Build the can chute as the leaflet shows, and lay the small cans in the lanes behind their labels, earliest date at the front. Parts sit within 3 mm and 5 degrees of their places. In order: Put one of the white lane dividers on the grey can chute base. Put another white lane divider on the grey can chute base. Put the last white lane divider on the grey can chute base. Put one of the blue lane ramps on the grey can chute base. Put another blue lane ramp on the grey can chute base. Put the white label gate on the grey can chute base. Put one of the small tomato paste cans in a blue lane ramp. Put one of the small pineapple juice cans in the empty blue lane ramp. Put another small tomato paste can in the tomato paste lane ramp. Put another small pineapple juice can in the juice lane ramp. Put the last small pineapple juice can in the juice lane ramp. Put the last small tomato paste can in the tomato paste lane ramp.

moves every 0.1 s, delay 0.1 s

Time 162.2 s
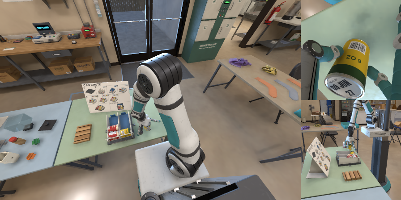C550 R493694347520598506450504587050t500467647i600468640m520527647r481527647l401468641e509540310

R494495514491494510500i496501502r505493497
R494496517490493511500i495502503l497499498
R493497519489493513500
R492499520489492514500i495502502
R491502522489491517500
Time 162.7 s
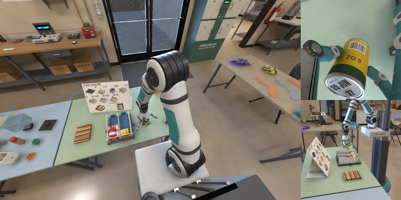C550 R488692355500599489439508579050t500467647i594470643m520527647r481527647l404469643e514543318

R490505525488490519500
R490509524489491519500i498501501
R491515521491492517500
R495519513494494512500
R499520505
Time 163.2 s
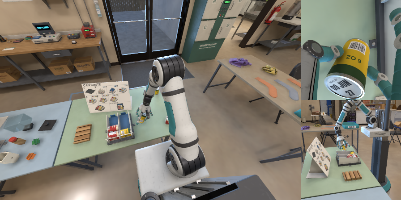C550 R482698367473591468426501567050t500467647i590471645m520527647r481527647l403469642e517557335

R503517502502500500500
R507512505505500496500
R509508507508500492500
R508509507511500490500
R506509505514500488500
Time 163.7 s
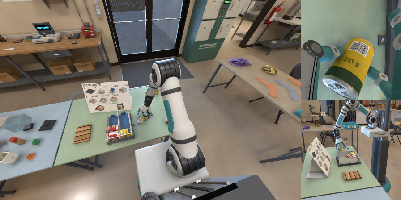C550 R484705370476593472425501566051t500467647i589471645m520529647r481527647l403469642e516559338

R505509504516500486500t500510496m496489496r503493497
R503505502512500490500m498488496
R502502500506500496500t500511496m498487497r501492498
hold
Rm499488497r500493498
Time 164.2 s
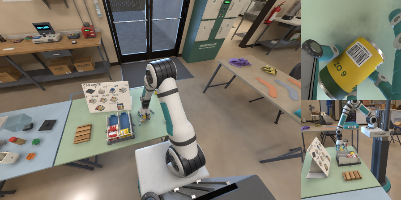C550 R487709373493599491425500566051t500465647i589471645m518529646r483527646l403469642e511557334

Rt500511496m497491497r500494498
R499500498504500497500t500505499m500495499r500497499l499500499
R498501495508500493500t500499500m500501500r500501500l499500500
R497501495507500494500
Rm501501500r499501500
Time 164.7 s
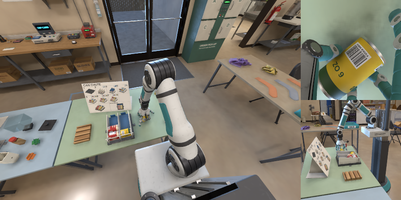C550 R486710372497600497425500566052t500464648i589471645m518529646r483527647l404469643e508556332

R501499500501500499500t500500499m501501500
Rt500499500i502499499m502501500r498501500
Rt500496499i506498497m505504499r495504499l497499498
Rt500496499i514495492m505503500r493505499l491497493
Ri516495490r495503500l490497493
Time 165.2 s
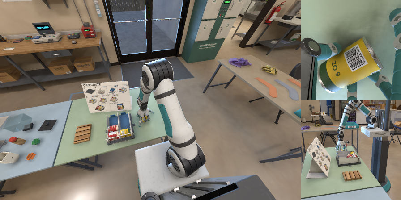C550 R486710372500600500425500566061t500460647i593470643m521532646r480531646l401468641e507556331

R501499499t500501500i518494487m501499501r499499501l487495489
Rt500506500m498496500r503495500l491497492
R501500499t500509500m496493500r505492500
Rt500511500i502499498m494491500r506491500
Rt500501500m500499500r500499500
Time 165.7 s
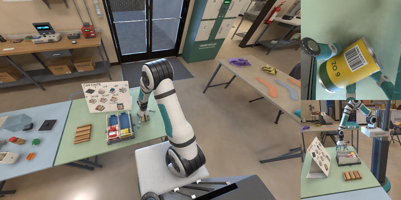C550 R486710372500600500425500566057t500463647i613464629m521530647r479529647l388464630e507556331

Rt500505497i499500501m499497498r501497498l502500501
Rt500509495i496501504m497494496r503495496l506502505
Rt500511496i493502507m496492497r504493497l506502505
Ri493502506l506502505
R501492499i493502506r503492498l506502505
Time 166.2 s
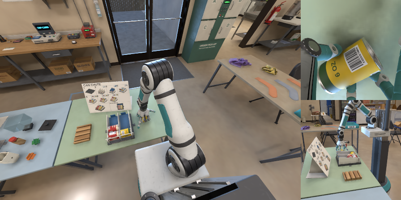C550 R486710372500600500425500566055t500464646i608465633m520529646r480529646l393465633e507556331

R501483499i494502505l506502504
R497471499500502500500t500511496l506502504
R490460498500504500500i497501502l506502504
R478455495500508500500l506502504
R466455491500513500500m497492497r502492497l506502504
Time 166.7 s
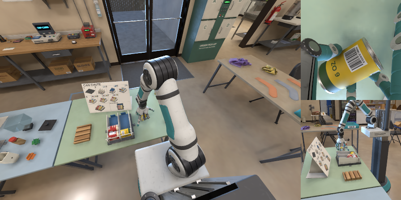C550 R482697371500600500428500569055t500464646i599468641m520529646r480528646l401468640e509547321

R456460490500518500500l507502504
R449465489499520500500l507502503
R446474488499521501500
R445481488500522501500
R451493488500520501500
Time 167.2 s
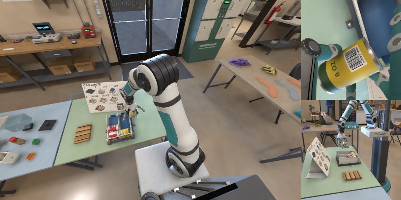C550 R460680366500600500452500588055t500464646i597468642m520529646r480528646l410471644e505543312

R460504490500516500500m498492498l500500501
R475512494500510500500
R490515498500504501500
R499511499
hold
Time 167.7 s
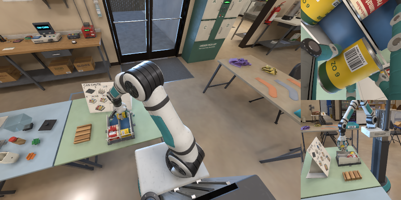C550 R442683362501600500475500597055t500464646i597468642m520529646r480528646l410471645e495549313

R502499499
hold
hold
R501501501500499500500m499491498r501492498
R500504502500498500500
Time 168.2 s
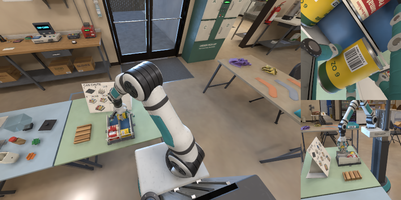C550 R442684362500600500475500597055t500464646i597468642m520529646r480528646l411471645e495549313

R500507501
R501508500
R501511499
R501514499
R501516499
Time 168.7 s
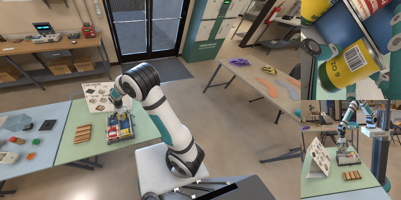C550 R441689363500600500473500596055t500464646i597468642m521529647r480528646l411471645e492553316

R501515499
R501514499500499501500
R501511500
R502508500
R501505500
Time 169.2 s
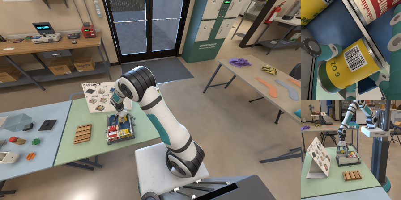C550 R441698363500600500473500596055t500464646i597468642m521529647r480528646l411471645e490557318

R501503499
hold
hold
Rt500510497m498492497r501493498
R501499499t500504499i501500499m500496499r500496499
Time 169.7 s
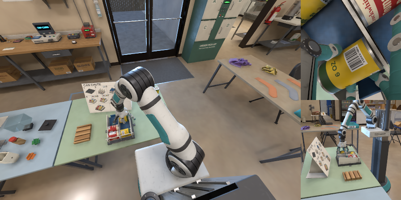C550 R441699363500600500473500596055t500464647i597468642m521529647r480528646l411471645e489558319

Rt500499500i501500500m501500500r500501500
Rm501501500
Ri502499499r499501500
Rt500500499m501501500r499501500
Rt500499500i501499499m502502500r498502500l498500499
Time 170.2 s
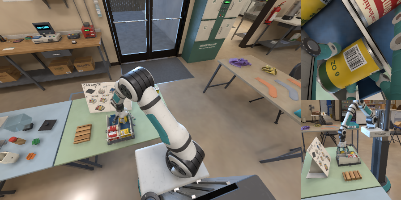C550 R441699363500600500473500596058t500461647i598468642m521530647r479530646l411471645e489558319

R501498500t500497500m502503500r498502500
R501490500r498502500
R501480499t500499500m501501500
R502471499
R503467501i507498496l495498497
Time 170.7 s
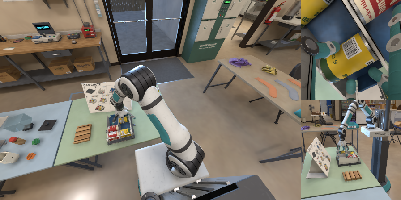C550 R441692363499600500473500596064t500459647i595469643m523533647r477532646l409471644e492554316

R508470508500501499500t500501500i506498496l490496494
R515477517500501498500i510497493l487495492
R525483530500501496500i508498494r499500500l487496491
R534487540501501495500i507498495l489496491
R539490547501501495500i504499496l492497493
